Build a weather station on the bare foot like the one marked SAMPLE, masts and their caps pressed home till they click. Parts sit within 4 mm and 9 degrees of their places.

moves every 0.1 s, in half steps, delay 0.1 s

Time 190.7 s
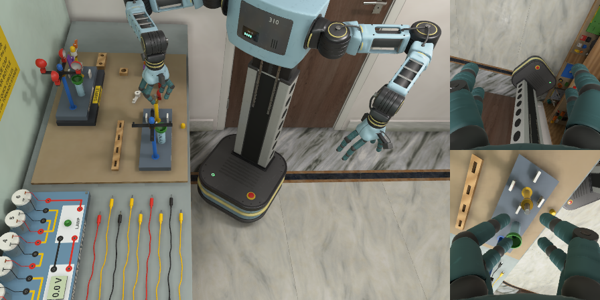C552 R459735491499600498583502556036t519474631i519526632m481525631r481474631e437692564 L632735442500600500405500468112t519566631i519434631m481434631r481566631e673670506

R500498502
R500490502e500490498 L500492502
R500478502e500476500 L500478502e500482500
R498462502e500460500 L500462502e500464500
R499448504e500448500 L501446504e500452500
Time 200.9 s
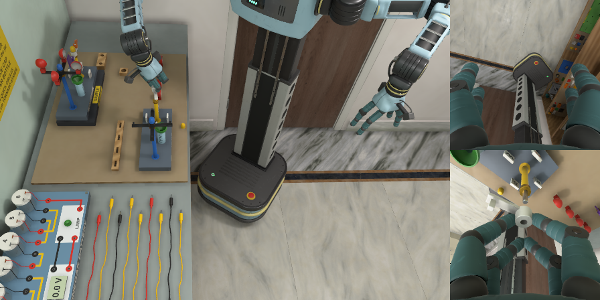C552 R460728499524594524431499572016t518483630i519515631m481504631r481493631e439668561 L632702442500600500405500468112t519566631i519434631m481434631r481566631e673638506

hold
hold
R500510502500510500500
R500520502502518500500
R500526502504522499500
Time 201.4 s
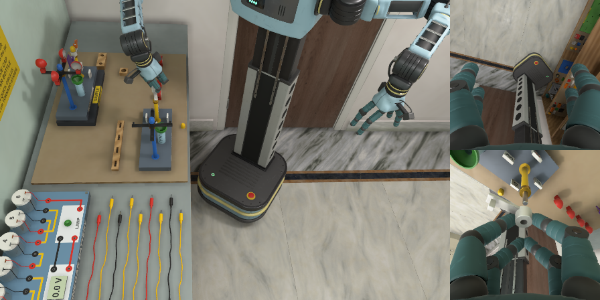C552 R460729499525594523433499574016t518483630i519515631m481504631r481493631e439668561 L632702442500600500405500468112t519566631i519434631m481434631r481566631e673638506

R500524502504520499500
hold
R500506502
hold
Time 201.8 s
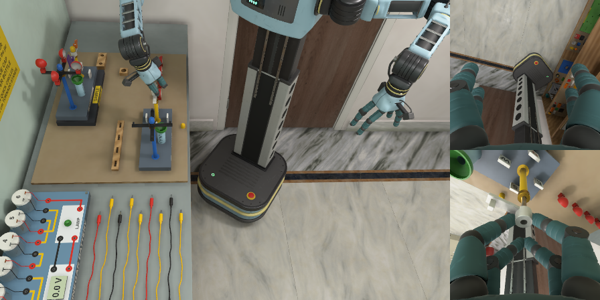C552 R460733498527593523440498580016t518483630i519515631m481504631r481493631e440669561 L632702442500600500405500468112t519566631i519434631m481434631r481566631e673638506

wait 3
R499500504
R499502504
R498504502
R500506502
R500506502
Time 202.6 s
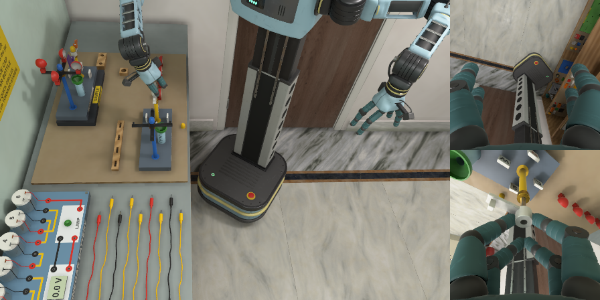C552 R460733499527594523441498580016t518483630i519515631m481504631r481493631e440670562 L632702442500600500405500468112t519566631i519434631m481434631r481566631e673638506

R500506502
R500504502
hold
hold
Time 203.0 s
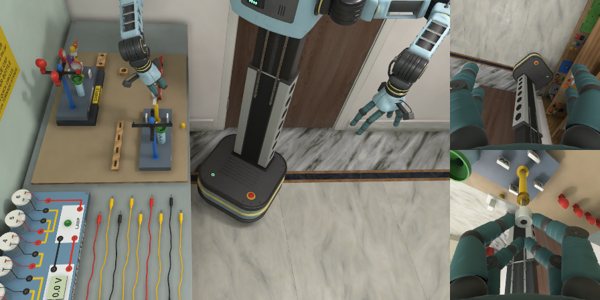C552 R460734499527593523441498580016t518483630i519514631m481504631r481493631e440670561 L632702442500600500405500468112t519566631i519434631m481434631r481566631e673638506

hold
R501516504
R501530504
R500538502
R500534502
